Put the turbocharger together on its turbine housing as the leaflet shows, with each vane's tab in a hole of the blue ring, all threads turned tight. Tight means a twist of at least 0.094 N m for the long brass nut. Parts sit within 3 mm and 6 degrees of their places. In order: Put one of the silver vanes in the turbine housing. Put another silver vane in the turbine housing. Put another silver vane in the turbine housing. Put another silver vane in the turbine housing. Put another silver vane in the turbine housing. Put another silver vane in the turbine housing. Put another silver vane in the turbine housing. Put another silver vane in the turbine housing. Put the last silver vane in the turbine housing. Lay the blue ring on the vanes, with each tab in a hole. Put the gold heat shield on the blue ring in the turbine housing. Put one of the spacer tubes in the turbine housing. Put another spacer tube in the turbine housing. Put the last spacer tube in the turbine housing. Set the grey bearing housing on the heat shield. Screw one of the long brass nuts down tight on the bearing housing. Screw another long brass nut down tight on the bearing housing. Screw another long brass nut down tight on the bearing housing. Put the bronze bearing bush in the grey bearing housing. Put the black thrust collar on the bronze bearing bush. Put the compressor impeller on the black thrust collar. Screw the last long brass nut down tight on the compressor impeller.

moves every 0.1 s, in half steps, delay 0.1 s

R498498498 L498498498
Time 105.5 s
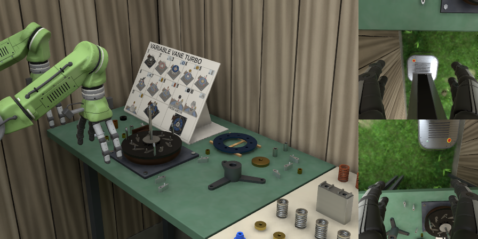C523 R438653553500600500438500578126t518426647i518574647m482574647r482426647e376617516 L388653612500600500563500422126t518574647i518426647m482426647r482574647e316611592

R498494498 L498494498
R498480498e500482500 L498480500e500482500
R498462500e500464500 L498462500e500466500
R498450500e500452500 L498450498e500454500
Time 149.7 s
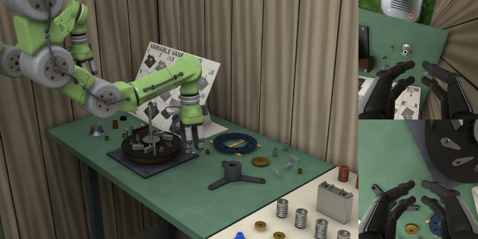C523 R503677597503600497477504597012t518486646i518514647m482513647r482487647e441615550 L406648676500600500423500563013t518514647i518485647m482486646r482514647e361608618

B510495500
R500500500 B520489500
B530483500
B539478500
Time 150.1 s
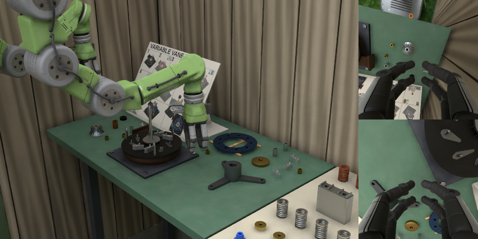C523 R510676598503600497477504597012t518486646i518514647m482513647r482487647e449615552 L413647678501600500423501563013t518514647i518485647m482486646r482514647e370608619

B546474500
B552471500
B554470500
B554470500
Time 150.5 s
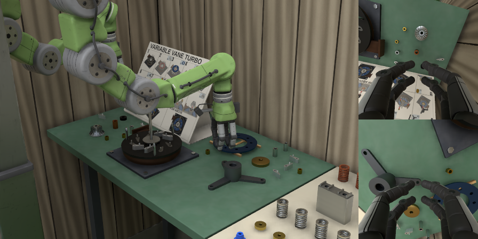C523 R535677602503600497477503597012t518486646i518514647m482513647r482487647e473615556 L438648682500600500423500563013t518514647i518485647m482486646r482514647e393608623

B551471500
B548473500
B541477500
B533482500
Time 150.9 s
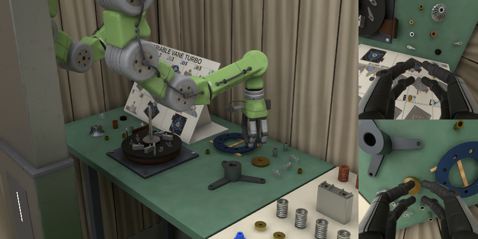C523 R557677606502600497477503597012t518486646i518514647m482513647r482487647e495615559 L461648685500600500423500563013t518514647i518485647m482486646r482514647e415608627

B522487500
B512493500
hold
hold
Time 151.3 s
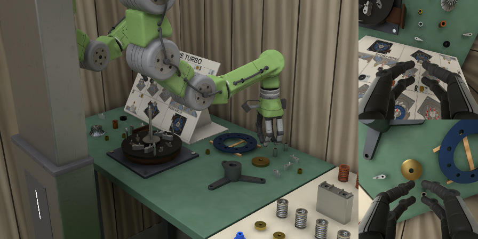C523 R565677607502600497478503597012t518486646i518514647m482513647r482487647e502615560 L468648686500600500423500563013t518514647i518485647m482486646r482514647e422608627

hold
hold
hold
hold
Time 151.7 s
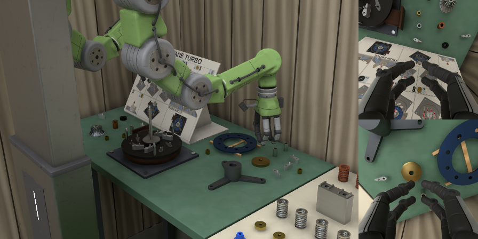C523 R563677607503600497477504597012t518486646i518514647m482513647r482487647e502615561 L466648687501600500423500563013t518514647i518485647m482486646r482514647e422608628

hold
hold
hold
hold
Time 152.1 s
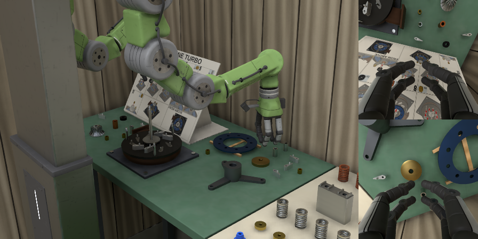C523 R564677607503600497477503597012t518486646i518514647m482513647r482487647e502615560 L467648687500600500423500563013t518514647i518485647m482486646r482514647e422608628

hold
hold
hold
hold
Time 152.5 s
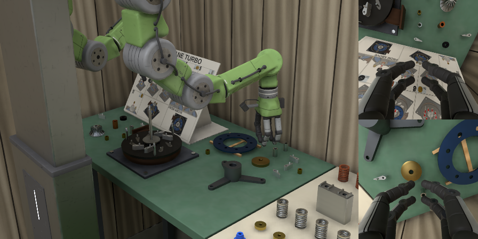C523 R564677607503600497477504597012t518486646i518514647m482513647r482487647e502615561 L467648687500600500423500563013t518514647i518485647m482486646r482514647e422608628

hold
R512498475498486500500
R530500449498470500500
R546506426496456500500
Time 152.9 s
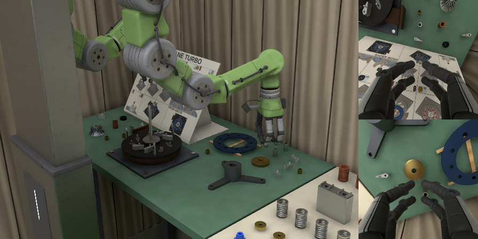C523 R567677603503600496468504595012t518486646i518514647m482513647r482487647e503615559 L467648687500600500423500563013t518514647i518485647m482486646r482514647e422608628

R551512417494452501500
R541520434496460498500
R525526460498474498500
R510520481
